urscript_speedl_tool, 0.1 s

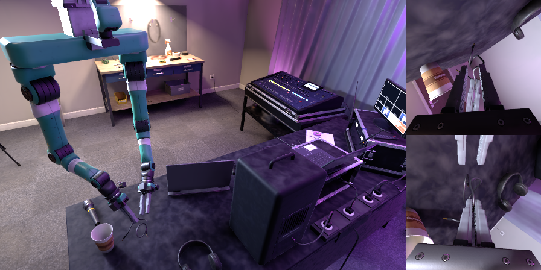R -290 879 687, 55 81 -22, 80 -59 -15, 4. L -266 910 763, 7 40 -91, 90 -41 -11, 22. Base. Camera 1007, 1 52 85, 100 -2 0

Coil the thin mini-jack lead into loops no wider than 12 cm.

speedl(in_tool([-0.053, -0.026, -0.020, -0.05, 0.21, -0.81]), a=5) # right
rq_move(255) # right
speedl(in_tool([-0.023, -0.024, -0.038, -0.13, 0.05, 0.61]), a=5) # left
rq_move(185) # left
set_base([0.000, 0.000, 0.00])
